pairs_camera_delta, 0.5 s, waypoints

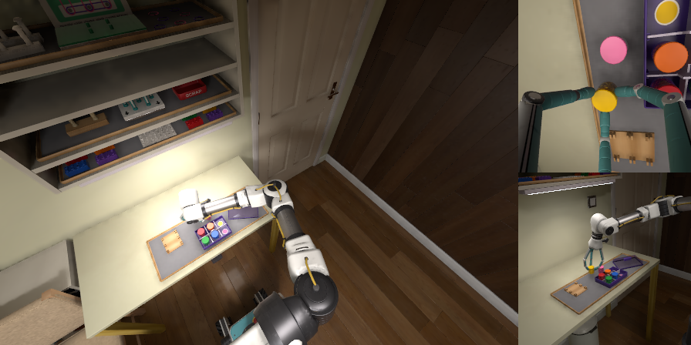R -354 244 1126, -20 45 87, -5 88 -47, 33, tips 0 -22 199, 20 12 199, -20 12 199. Camera 1113, 0 -60 -80

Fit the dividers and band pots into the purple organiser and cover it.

position x=+106 y=-12 z=-29 rotation rx=-0.8 ry=-8.3 rz=-12.9 grip=-15 thumb thumb_x=+0 thumb_y=+9 thumb_z=-2 index index_x=-11 index_y=-7 index_z=-3 middle middle_x=+11 middle_y=-8 middle_z=-3
